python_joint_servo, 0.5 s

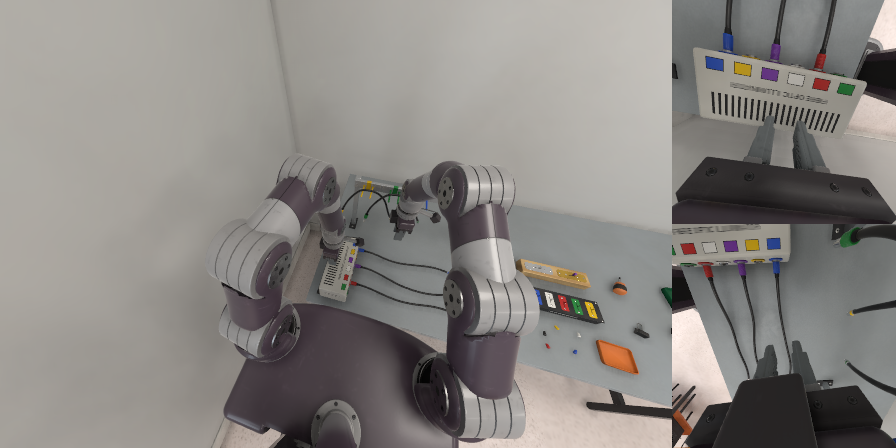R joints -16 45 11 87 0 38 -83, 499 -63 1000, 0 0 -100, 99 16 0, 24. L joints -8 20 56 90 0 14 100, 374 143 918, 0 0 -100, -100 -3 0, 28. Torso joints 821. Base. Camera 12 23 1686, 55 17 -82, 30 -96 0
right.servo_j([-0.278, 0.784, 0.186, 1.518, -0.001, 0.655, -1.455])
right.gripper.move(0.024)
left.servo_j([-0.148, 0.353, 0.979, 1.569, 0.001, 0.237, 1.744])
left.gripper.move(0.028)
torso.move(0.821)
base.move(0.000, 0.000, 0.000)

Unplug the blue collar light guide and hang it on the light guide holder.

right.servo_j([-0.206, 0.989, 0.275, 1.435, -0.005, 0.441, -1.522])
left.servo_j([-0.296, 0.649, 0.777, 1.226, 0.002, 0.484, 1.891])
